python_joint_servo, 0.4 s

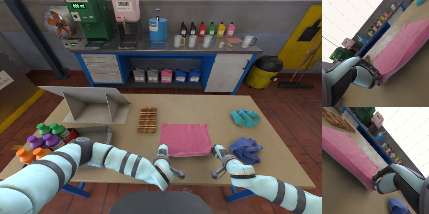R joints 0 61 -46 128 4 -66 96, 340 -265 897, 24 0 -97, 97 -1 24, 0, tips 11 42 101, 19 45 105, 2 40 102. L joints 50 19 -93 109 37 -120 146, 341 -16 898, 24 0 -97, -97 0 -24, 0, tips 13 -34 104, 18 -45 105, 3 -40 104. Torso joints 372. Base. Head 0 45. Camera 84 -2 1505, 69 0 -72, 0 -100 0
right.servo_j([0.008, 1.069, -0.806, 2.229, 0.077, -1.155, 1.680])
right.gripper.move(0.000)
right.move_thumb(0.011, 0.042, 0.101)
right.move_index(0.019, 0.045, 0.105)
right.move_middle(0.002, 0.040, 0.102)
left.servo_j([0.880, 0.324, -1.625, 1.902, 0.645, -2.094, 2.557])
left.gripper.move(0.000)
left.move_thumb(0.013, -0.034, 0.104)
left.move_index(0.018, -0.045, 0.105)
left.move_middle(0.003, -0.040, 0.104)
torso.move(0.372)
base.move(0.000, 0.000, 0.000)
head.move(0.002, 0.785)

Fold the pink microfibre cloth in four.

right.servo_j([-0.121, 1.028, -0.820, 2.205, -0.180, -1.093, 1.758])
right.move_thumb(0.017, 0.067, 0.085)
right.move_index(0.015, 0.021, 0.091)
right.move_middle(0.004, 0.034, 0.099)
left.servo_j([0.776, 0.289, -1.686, 1.878, 0.514, -2.157, 2.608])
left.move_thumb(0.018, -0.068, 0.083)
left.move_index(0.016, -0.022, 0.092)
left.move_middle(0.005, -0.029, 0.097)
